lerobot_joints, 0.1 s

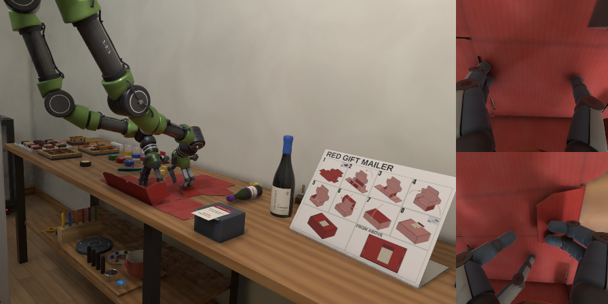R joints -10 26 45 49 -71 78, 588 -38 32, 4 10 -99, 8 -99 -10, 44, tips 0 -32 130, 12 31 131, -12 27 132. L joints -15 11 66 41 -70 93, 504 42 16, 1 1 -100, 1 -100 -1, 126, tips 0 75 145, 12 -74 147, -12 -74 147. Torso joints 792. Base. Camera -256 -1222 463, 67 72 -19, 74 -67 7
{"right_j1.pos": -10.1, "right_j2.pos": 25.9, "right_j3.pos": 45.3, "right_j4.pos": 48.6, "right_j5.pos": -70.7, "right_j6.pos": 78.0, "right_grip.pos": 35, "right_thumb_x.pos": 0.0, "right_thumb_y.pos": -32.1, "right_thumb_z.pos": 129.6, "right_index_x.pos": 11.5, "right_index_y.pos": 31.2, "right_index_z.pos": 131.0, "right_middle_x.pos": -11.5, "right_middle_y.pos": 27.0, "right_middle_z.pos": 131.6, "left_j1.pos": -14.6, "left_j2.pos": 10.9, "left_j3.pos": 66.2, "left_j4.pos": 40.8, "left_j5.pos": -69.8, "left_j6.pos": 93.0, "left_grip.pos": 100, "left_thumb_x.pos": 0.0, "left_thumb_y.pos": 75.2, "left_thumb_z.pos": 145.2, "left_index_x.pos": 11.5, "left_index_y.pos": -74.0, "left_index_z.pos": 146.6, "left_middle_x.pos": -11.5, "left_middle_y.pos": -73.7, "left_middle_z.pos": 146.6, "t1.pos": 792.1, "forward.pos": 0.0, "left.pos": 0.0, "turn_left.pos": 0.0}

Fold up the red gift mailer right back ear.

{"right_j1.pos": -10.7, "right_j2.pos": 27.8, "right_j3.pos": 39.6, "right_j4.pos": 50.0, "right_j5.pos": -67.7, "right_j6.pos": 75.2, "right_grip.pos": 37, "right_thumb_x.pos": 0.0, "right_thumb_y.pos": -31.8, "right_thumb_z.pos": 129.4, "right_index_x.pos": 11.5, "right_index_y.pos": 31.2, "right_index_z.pos": 131.0, "right_middle_x.pos": -11.5, "right_middle_y.pos": 31.4, "right_middle_z.pos": 132.9, "left_j1.pos": -14.4, "left_j2.pos": 10.8, "left_j3.pos": 64.5, "left_j4.pos": 41.6, "left_j5.pos": -69.2, "left_j6.pos": 91.4, "left_grip.pos": 92, "left_thumb_x.pos": 0.0, "left_thumb_y.pos": 70.8, "left_thumb_z.pos": 147.5, "left_index_x.pos": 11.5, "left_index_y.pos": -72.3, "left_index_z.pos": 147.4, "left_middle_x.pos": -11.5, "left_middle_y.pos": -62.9, "left_middle_z.pos": 150.3, "t1.pos": 791.4, "forward.pos": 0.0, "left.pos": -0.1, "turn_left.pos": 0.0}
